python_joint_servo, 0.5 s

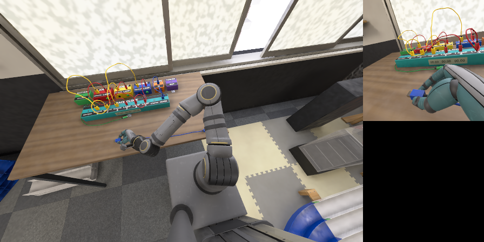R joints 15 69 76 137 22 -64 -4, 310 397 59, 2 85 -53, 100 -3 -1, 4, tips 13 28 104, 13 53 105, 5 37 54. Torso joints 468. Base. Camera 7 144 625, 52 -11 -85, -21 -98 0
arm.servo_j([0.263, 1.207, 1.327, 2.397, 0.388, -1.121, -0.068])
arm.gripper.move(0.004)
arm.move_thumb(0.013, 0.028, 0.104)
arm.move_index(0.013, 0.053, 0.105)
arm.move_middle(0.005, 0.037, 0.054)
torso.move(0.468)
base.move(0.000, 0.000, 0.000)

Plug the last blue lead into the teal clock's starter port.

arm.servo_j([0.455, 1.031, 1.367, 2.343, 0.527, -0.640, -0.321])
arm.gripper.move(0.000)
arm.move_thumb(0.014, 0.036, 0.102)
arm.move_index(0.014, 0.046, 0.103)
arm.move_middle(0.005, 0.038, 0.054)
